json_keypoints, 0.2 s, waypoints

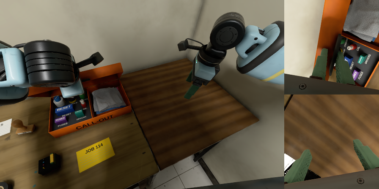R 508 -214 969, 7 16 -98, 92 -39 0, 80. L 535 181 1012, 65 21 -73, -70 -21 -68, 17. Base. Head -6 49. Camera 193 -8 1305, 66 -7 -75, -10 -100 0
{"right": {"points": [499.4, -232.9, 1087.0, 461.6, -194.3, 968.7, 554.0, -233.5, 968.9]}, "left": {"points": [457.6, 156.0, 1100.4, 522.3, 177.1, 999.9, 548.0, 184.9, 1024.7]}, "base": [0.0, 0.0, 0.000], "head": [-0.099, 0.850]}

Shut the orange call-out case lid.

{"right": {"points": [499.5, -232.8, 1086.8, 461.7, -194.2, 968.5, 554.2, -233.4, 968.8]}, "left": {"points": [450.8, 154.0, 1094.8, 516.8, 175.7, 995.3, 542.1, 183.4, 1020.5]}, "base": [0.0, -0.1, 0.000]}
